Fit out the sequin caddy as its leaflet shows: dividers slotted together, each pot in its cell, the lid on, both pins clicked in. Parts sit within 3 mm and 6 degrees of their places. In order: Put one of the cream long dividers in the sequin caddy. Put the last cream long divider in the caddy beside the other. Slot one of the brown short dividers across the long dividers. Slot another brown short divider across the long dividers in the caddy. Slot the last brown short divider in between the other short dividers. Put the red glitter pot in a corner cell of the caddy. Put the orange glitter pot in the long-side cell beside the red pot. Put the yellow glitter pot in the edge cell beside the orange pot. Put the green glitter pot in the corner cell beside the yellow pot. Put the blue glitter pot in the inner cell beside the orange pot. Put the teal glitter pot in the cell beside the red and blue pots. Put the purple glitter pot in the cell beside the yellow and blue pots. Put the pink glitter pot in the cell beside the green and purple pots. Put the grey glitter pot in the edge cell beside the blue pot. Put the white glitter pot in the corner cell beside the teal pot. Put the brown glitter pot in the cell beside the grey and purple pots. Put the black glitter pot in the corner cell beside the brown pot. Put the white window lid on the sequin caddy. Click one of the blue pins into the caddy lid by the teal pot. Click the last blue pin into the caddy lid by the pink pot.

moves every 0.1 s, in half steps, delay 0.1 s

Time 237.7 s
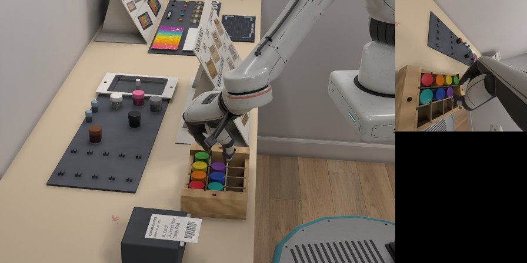C529 R517693576525591533427495569022t521536677i522597678m509561604r486558593l469557583e590588605

R435496581498508502500m500501501
R431502585498508502500
R429502587498508504500
R429502587498508504500
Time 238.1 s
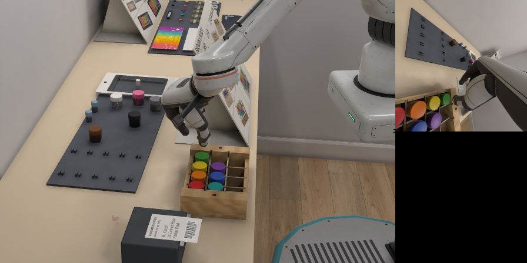C529 R503693593526592530432496573023t521536677i522597678m509562605r486557594l470556584e584587612

R431502587498508506500
R429500587498508506500
R429500587498508506500
R429502587498508504500
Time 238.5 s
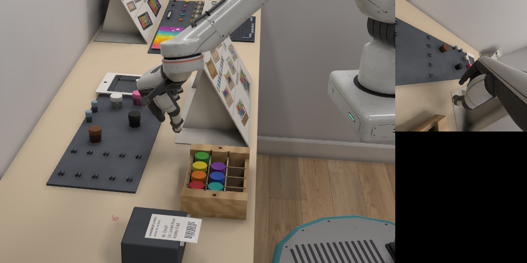C529 R487694611526593526437496577023t521536677i522597678m509562605r486557594l470556584e576589620

R433502587498506504500
R443502590498506506500
R454502598498508506500
R468500603498508506500
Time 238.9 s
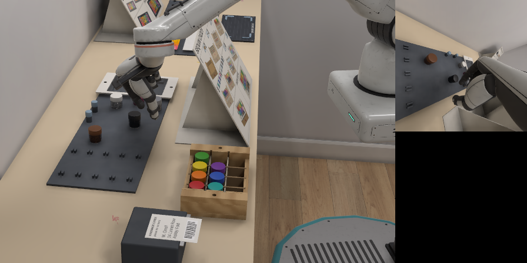C529 R473695630526594523441496581023t521536677i522597678m509562605r486557594l470556584e568593628

R480500607498508506500
R486502611498508506500
R488502609500506506500
R488504603500506504500
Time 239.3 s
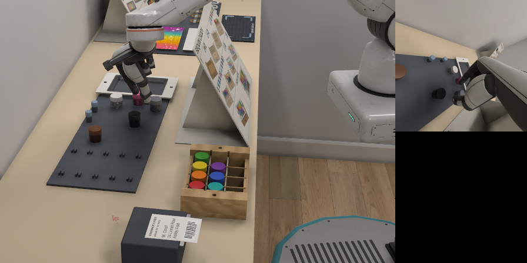C529 R468696653524595520447496584023t521536677i522597678m509562605r486557594l470556584e566591638

R491504588500506504500
R494504558
R499502530500502502500
R500500512
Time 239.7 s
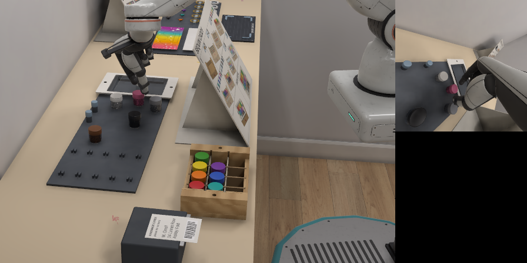C529 R466697670523596518450496586023t521536677i522597678m509562605r486557594l470556584e564590646

R500500506
hold
hold
hold
hold
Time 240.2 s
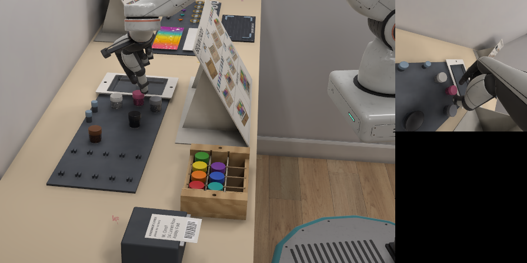C529 R466697671523596518450496586023t521536677i522597678m509562605r486557594l470556584e564591647

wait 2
R494500498
R488506498
R490520498
R494530498
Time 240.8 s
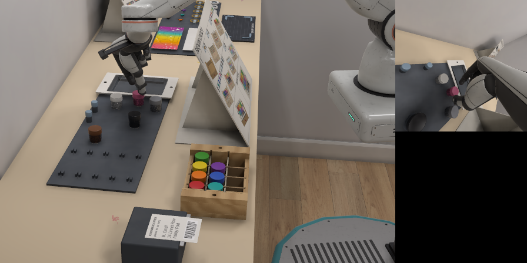C529 R464699670523595518450496587023t521536677i522597678m509562605r486557594l470556584e563592647

R498526500
R500514500
R502504502
hold
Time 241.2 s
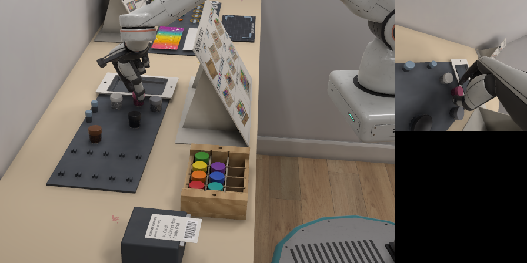C529 R463703670523595518450496586023t521536677i522597678m509562605r486557594l470556584e561595646

hold
R502498500
Rt500505500i499497500
R502500500t500507500i499495500
Rt500507500i500494500
Rt500506500i500494500
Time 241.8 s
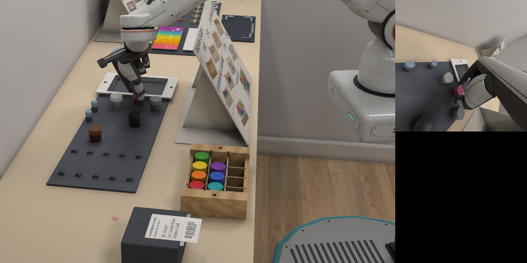C529 R463704670523596518450495586017t521540677i521595678m509562605r486557594l470556584e561595646

Rt500506500i500494500
Rt500503499i500496499
R502496502t501507497i501492497m500500497r500500497l500500498
Rt501511496i502489496m500499495r500500496l501501496
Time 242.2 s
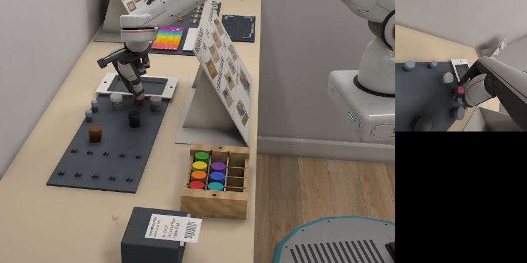C529 R463704670523596518450495586012t521543678i521592679m509562605r486557594l470556584e561595646

R502494500t501512496m500500495r500500496
R502486500t501513497i501490498m500500495r500500496l501501496
R502474498m500500496r500500496l501501497
R506460488502496500500i501489497m500500496r500501496l501501497
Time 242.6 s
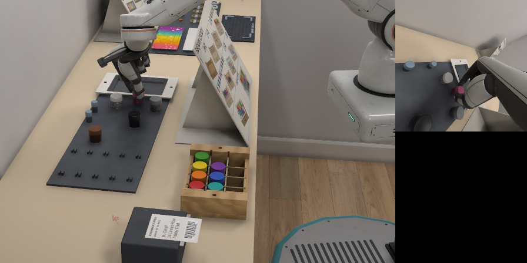C529 R463703670523596518450495586011t521544676i522591678m509562600r486557589l470557580e561595646

R513448469502488500500i502488497m500500496r500501496l500501497
R526446441500478500500m500500496r500501496l500501497
R535452421500472500500m500500496r500501496l500501497
R538456406500466498500m500500496l500501497
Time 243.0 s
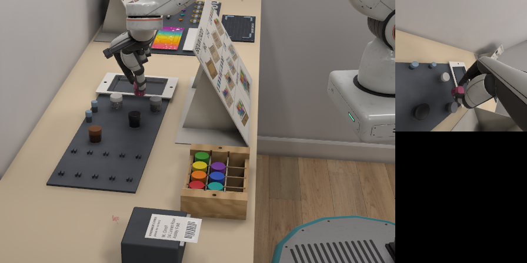C529 R466693663521595521442495582011t521544677i522591678m510562594r486558584l470558575e567587644

R538456402500464498500m500501497r499502498
R540456402500464498500
R540458402500464498500m499501498r499502498
R540458402500464498500
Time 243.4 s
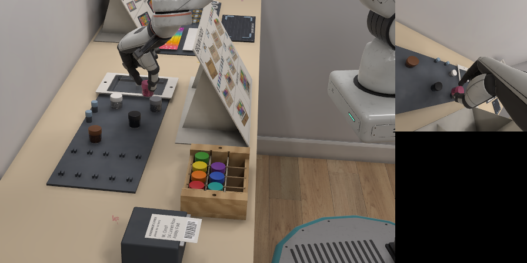C529 R474684643515595527423494563011t521544677i522591678m510563590r486560581l469559573e580576639

R540456402498464498500
R540456402498464498500
R542458402498464498500
R544466406500464498500
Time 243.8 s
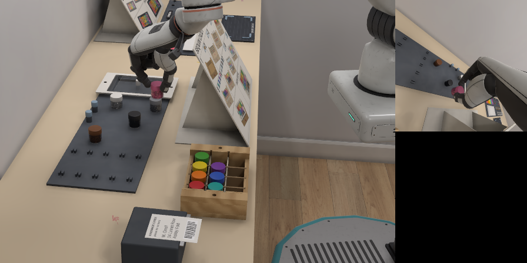C529 R482675621508595531408494540012t521544677i522591678m509564589r485560580l469559572e592569636

R551476414500464498500
R561498424498464498500
R573522433498466498500
R580538439498466498500
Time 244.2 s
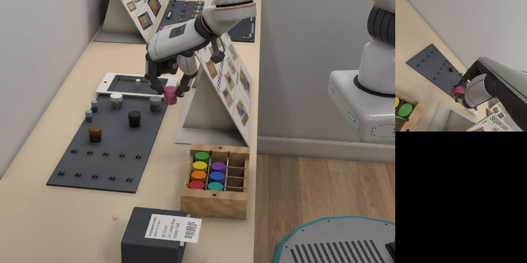C529 R492670602499594533401495513012t521544677i522591678m509564589r485560580l469559572e602564635

R586546441498466498500
R588548445498466498500
R584550449498468498500
R570546457498474498500
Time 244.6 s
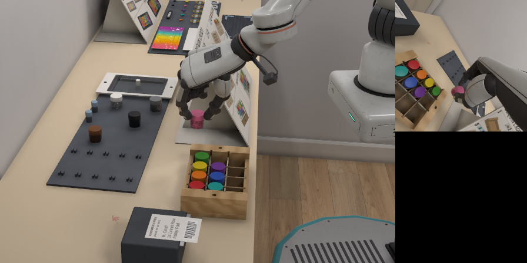C529 R510680588491594532401495487012t521544677i522591678m509564589r485560580l469559572e611561635

R553542468498480498500t502512497
R529530483498488498500
R512520494
R502510500
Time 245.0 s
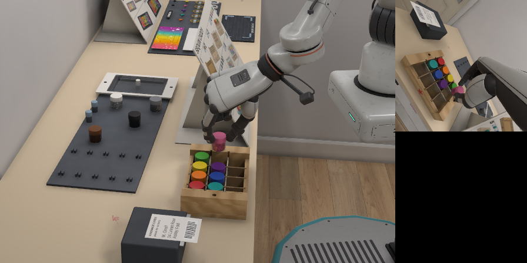C529 R521688581486594531404495471012t521544677i522591678m509564589r485560580l469559572e613561634

R500506502
hold
R502500502498500500500
R502498502
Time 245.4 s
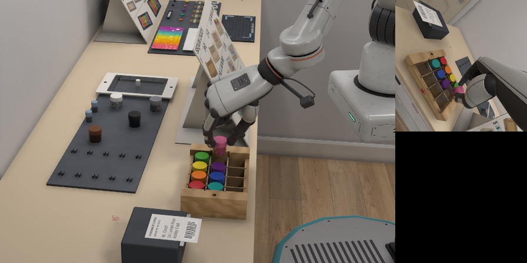C529 R521690580487594530404496471012t521544677i522591678m509564589r485560580l469559572e612561633

hold
hold
hold
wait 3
R500504502t502510498i501491498
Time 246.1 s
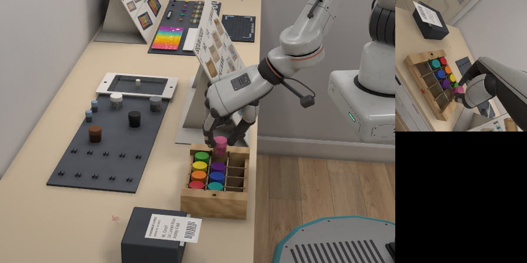C529 R521690580487595530404495471012t521544677i522591678m509564589r485560580l469559572e613561633

R498510504502500500500t502508498i501492498
R498522504t501506498i500494498m500500501
R500532502t501505499m500500502r500500501l500500501
R502540504i500495499m500500503r500500502l501499502
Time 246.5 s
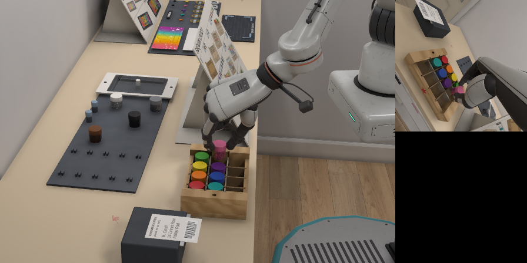C529 R521694580487594531404496471012t522543677i521591678m509564589r485560580l469559572e611562632

R502538504t501504499i501496499m500499503r500499503
R502526502t500504499m500499504r500499503l501499503
R500514500i500496499m500500504
Rr500500502l501499502
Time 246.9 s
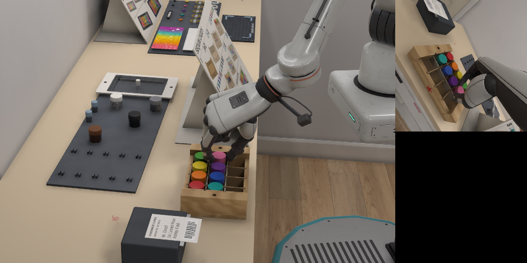C529 R521701581487594531404496471012t522543677i522592678m509562593r486559583l469558575e608564628

Rm500500503r500500502l501499502
Rt500503499
Rm500500502r500499501
R502498502t500502500i500497500
Rt500501500i500499500m500501500r500500499
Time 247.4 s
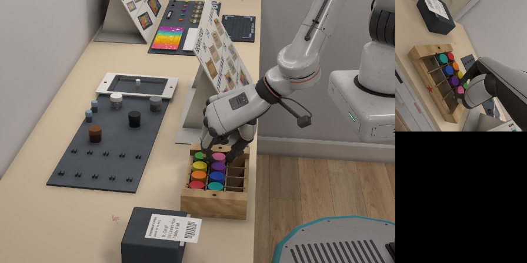C529 R521702580487594530404496471012t522543677i521592678m509562596r486559586l470557578e607565627

Rt500499500i500501500m500500499r500501499
hold
Rt500498500i500502500
Rt500498500i500502500
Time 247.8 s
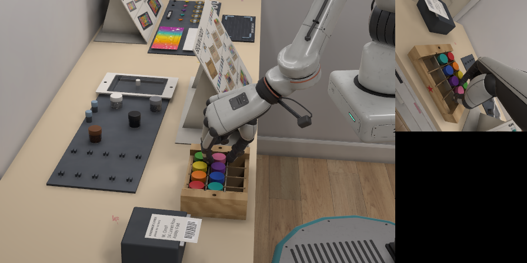C529 R521702581487594530404496471014t522542677i521593678m509562596r486559585l470557578e607565627

hold
Rt500498500m500500502r500499501l500500501
Rr500499502
Rm500500502
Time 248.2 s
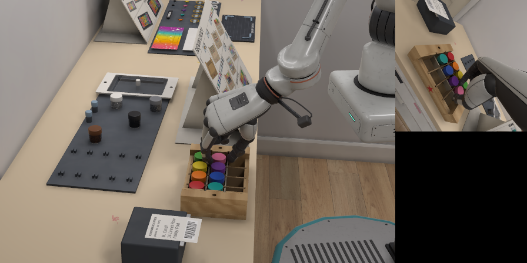C529 R521702580487594530404496471017t522539677i522595678m509562596r486559586l469557578e607565627

Ri500499500m500500502l500500501
R500490502m500500502r500500502l501499501
R500480502m500500503r500500503l501500502
R502474502m499500503l500500502
R502476504m499500503r500500503l500500502
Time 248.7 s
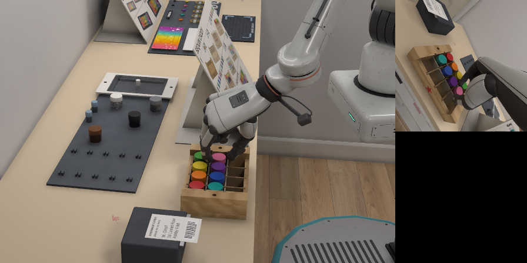C529 R521700580486594530404496471018t522539677i522595678m510562599r486558589l470556580e608564628

R502484502m500500503r500500503l500500502
Rm500500503l501500502
Rm500500503r500499502l501500502
hold
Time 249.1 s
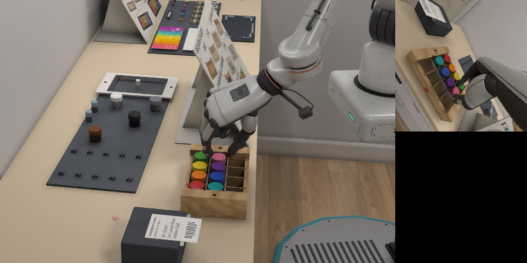C529 R521697580487594530404496471017t522539677i522595678m509561603r486558592l469556583e610563630

R500498504t500497500i500502500m500501502l500499501
R498490504t500496500i500503500l500499501
R492478504498498498500
R472468513496494494500
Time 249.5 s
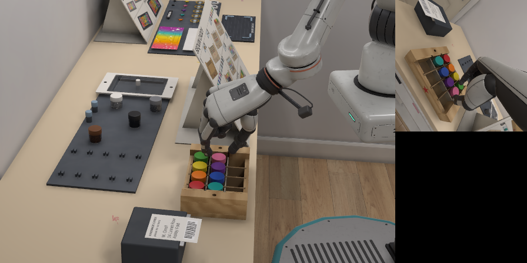C529 R521696581487594530404496471022t522536677i522597678m509562605r486557594l470555585e610563630

R453466522494490490500
R439472528492488488500
R435478529492488488500
R433482531492488488500
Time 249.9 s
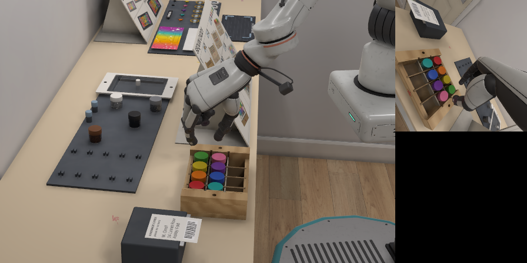C529 R510690585492596525407502464023t522535677i522598678m509562606r486557594l470555585e608561636

R435482529492488488500
R439484528492488488500
R443484526494488490500
R443486526494490490500
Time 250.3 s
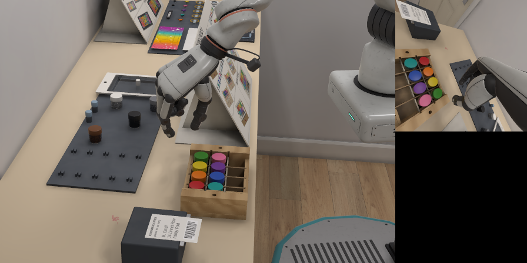C529 R497687590500598520411509455023t522535677i522598678m509562606r486557594l470555585e601563639

R441486530492490488500
R443488534492488488500
R448490542492486488500
R460498560488484490500
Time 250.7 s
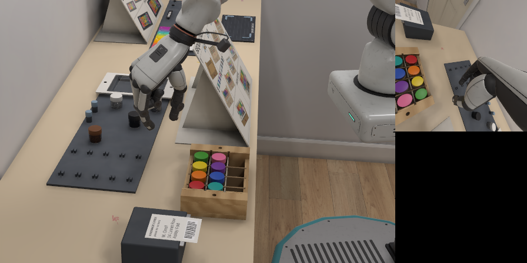C529 R484685596507599515416514447023t522535677i522598678m509562606r486557594l470555585e592567641

R471504577484482493500
R484510595480482493500
R496518604478480491500
R500520612476478491500
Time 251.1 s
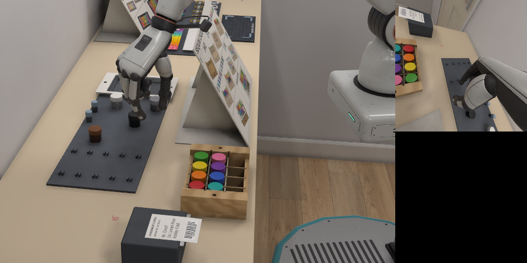C529 R479686612512599504425512435023t522535677i522598678m509562606r486557594l470555585e584571648

R500520614476478489500
R500522614477478487500
R498524616477476485500
R500524614479476483500
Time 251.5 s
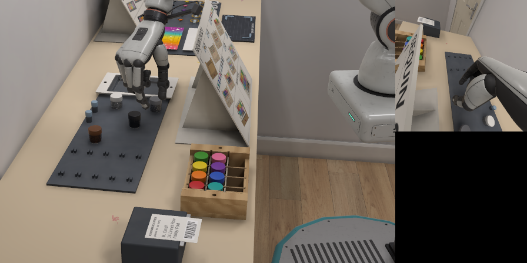C529 R478690635520598490438504421023t522535677i522598678m509562606r486557594l470555585e575578661

R500524610481476483500
R500524602483476483500
R502524592485478483500
R502520562491486486500
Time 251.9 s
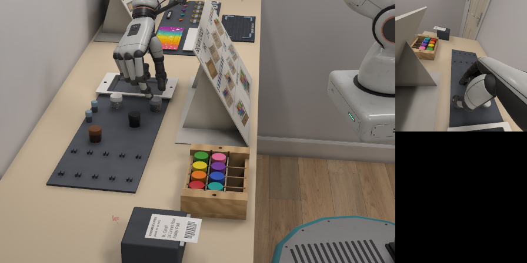C529 R478695658532593480454497411023t522535677i522598678m509562606r486557594l470555585e562595676

R503514532496492490500
R504506512
R504504506
R504500504
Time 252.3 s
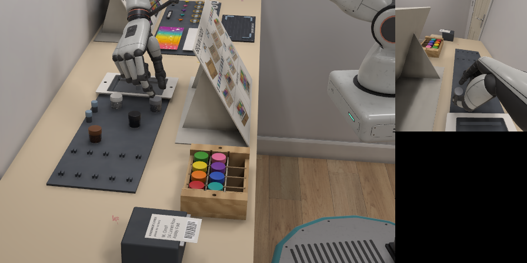C529 R478697665538590479458496409023t522535677i522598678m509562606r486557594l470555585e557608682

hold
R502500500500498500500
hold
hold
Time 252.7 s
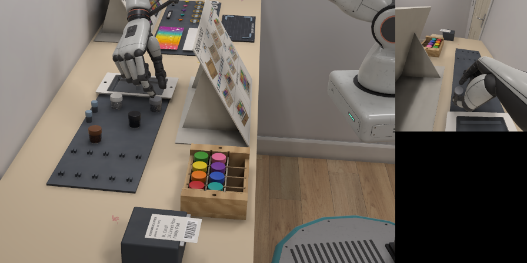C529 R478698665538590479459496409023t522535677i522598678m509562606r486557594l470555585e557608682

hold
hold
R502498498
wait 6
R502500492
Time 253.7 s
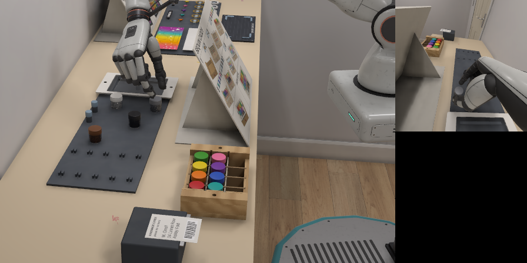C529 R478698665538590479459496409023t522535677i522598678m509562606r486557594l470555585e557609682

R501504484
R501516484500500498500
R502526492
R502526496
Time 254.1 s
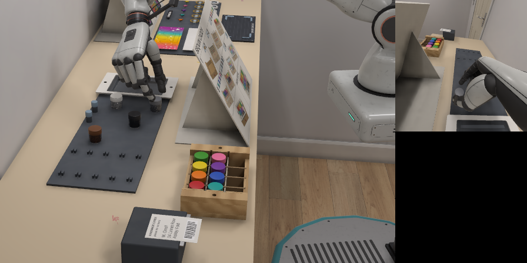C529 R478700662539590479459497409023t522535677i522598678m509562606r486557594l470555585e556609681

R502516498
hold
hold
hold
